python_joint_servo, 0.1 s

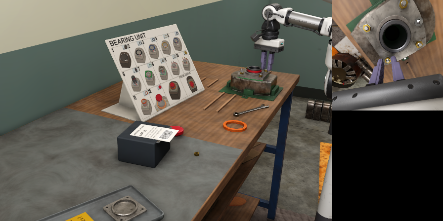R joints 65 98 -82 85 -83 98 -85, 768 -207 948, 0 0 -100, 96 29 0, 19. Torso joints 581. Base. Camera -357 868 1360, 82 -43 -38, -47 -88 0
arm.servo_j([1.128, 1.712, -1.440, 1.491, -1.442, 1.711, -1.480])
arm.gripper.move(0.019)
torso.move(0.581)
base.move(0.000, 0.000, 0.000)

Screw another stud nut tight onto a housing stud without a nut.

arm.servo_j([1.129, 1.706, -1.444, 1.495, -1.447, 1.705, -1.496])
